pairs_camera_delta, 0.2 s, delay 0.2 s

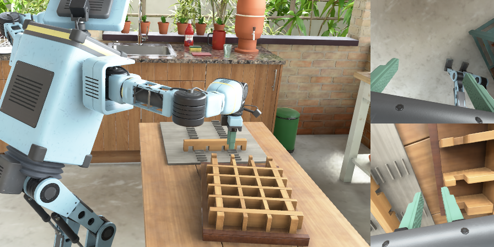R 173 76 1445, -5 93 37, 6 37 -93, 32. L -560 -323 2003, -5 93 37, 77 27 -58, 110. Base. Camera 706, 5 -93 -37

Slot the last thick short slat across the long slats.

R: position x=-28 y=-27 z=+89 rotation rx=+0.6 ry=-2.5 rz=-1.0 | L: position x=+0 y=+0 z=+0 | base forward=+0 left=+0 turn_left=+0.0
